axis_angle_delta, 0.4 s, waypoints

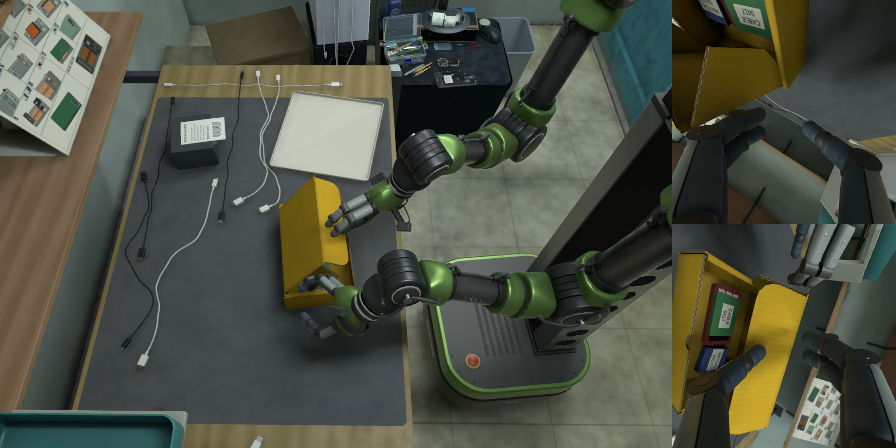R 568 31 1000, 82 26 -51, 40 37 84, 39, tips 0 -29 146, 12 27 147, -12 27 147. L 645 165 944, 69 -44 -58, 17 87 -46, 40, tips 0 29 145, 12 -28 147, -12 -27 147. Base. Camera 611 546 1890, -3 -51 -86, -100 8 -1

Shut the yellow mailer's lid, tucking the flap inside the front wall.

right position: 0.0 0.0 0.0; rotation: 0.81 -0.44 0.39 0.1; gripper: 4.1; thumb: 0.0 -0.1 0.0; index: 0.0 0.1 0.0; middle: 0.0 0.0 0.0
left position: 2.6 -3.7 1.0; rotation: -0.42 0.88 -0.25 20.7; gripper: 4.0; thumb: 0.0 0.0 0.0; index: 0.0 0.0 0.0; middle: 0.0 0.0 0.0
base: 0.0 0.0 0.0
